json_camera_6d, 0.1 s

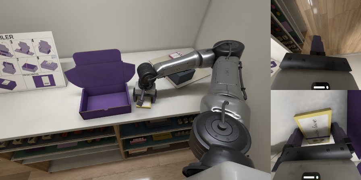R 48 46 651, 0 67 74, -100 -7 6, 89. L -308 315 223, 0 67 74, -28 71 -64, 0. Base. Head -72 48. Camera 528, 0 -67 -74
{"right": {"position": [0.048, 0.046, 0.651], "rotation": [-0.094, 0.739, -0.667, -0.996, -0.070, 0.062], "gripper": 0.089}, "left": {"position": [-0.308, 0.315, 0.223], "rotation": [0.960, 0.207, -0.187, -0.279, 0.714, -0.642], "gripper": 0.000}, "base": [0.000, 0.000, 0.000], "head": [-1.254, 0.836]}

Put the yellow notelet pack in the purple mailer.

{"right": {"position": [0.048, 0.046, 0.651], "rotation": [-0.094, 0.739, -0.667, -0.996, -0.071, 0.063], "gripper": 0.085}, "left": {"position": [-0.308, 0.315, 0.223], "rotation": [0.961, 0.206, -0.186, -0.278, 0.714, -0.642], "gripper": 0.000}, "base": [0.000, 0.000, 0.000], "head": [-1.253, 0.836]}
